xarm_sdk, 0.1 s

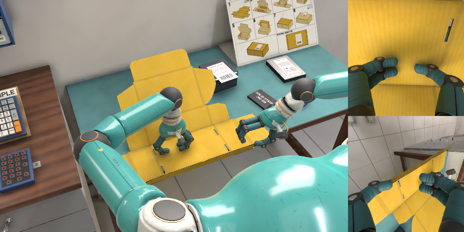R 388 -139 99, 14 60 -79, 13 78 61, 48, tips 0 -34 129, 12 32 131, -12 32 130. L 530 56 2, 1 0 -100, 0 100 0, 30, tips 0 24 129, 12 -22 130, -12 -23 130. Base. Camera -260 326 952, 69 -24 -69, -37 -93 -4
right.set_servo_cartesian([388.5, -139.0, 99.0, 142.1, 2.0, 169.2])
right.set_gripper_position(326)
right.move_thumb(0.0, -33.5, 129.1)
right.move_index(11.5, 31.9, 130.8)
right.move_middle(-11.5, 31.9, 130.4)
left.set_servo_cartesian([530.2, 55.9, 2.0, -179.8, 0.4, 179.9])
left.set_gripper_position(200)
left.move_thumb(0.0, 24.0, 129.4)
left.move_index(11.5, -22.5, 130.3)
left.move_middle(-11.5, -23.1, 130.4)
base.move(0.0, 0.0, 0.0)

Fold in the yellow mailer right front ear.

right.set_servo_cartesian([391.8, -140.3, 72.2, 140.2, -0.4, 166.2])
right.move_thumb(0.0, -33.5, 129.2)
right.move_index(11.5, 31.9, 130.7)
right.move_middle(-11.5, 31.5, 130.3)
left.set_servo_cartesian([528.8, 57.0, -10.7, -180.2, -0.1, 179.8])
left.set_gripper_position(303)
left.move_thumb(0.0, 29.9, 133.3)
left.move_index(11.5, -33.4, 135.3)
left.move_middle(-11.5, -30.7, 134.4)
base.move(-0.1, 0.0, 0.0)
